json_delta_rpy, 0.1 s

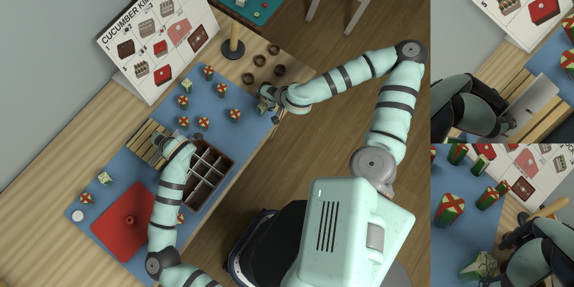R 451 -326 85, 0 0 -100, 96 -27 0, 28, tips 13 12 104, 13 67 106, 5 37 62. L 618 0 93, 0 0 -100, -100 1 0, 0, tips 13 -33 104, 18 -45 105, 4 -45 105. Base. Camera 300 165 1105, 18 -26 -95, -80 -60 1

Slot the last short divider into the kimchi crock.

{"left": {"position": {"x": -7.1, "y": 2.2, "z": 16.0}, "rotation": {"roll": 0.0, "pitch": 0.0, "yaw": -7.3}}}
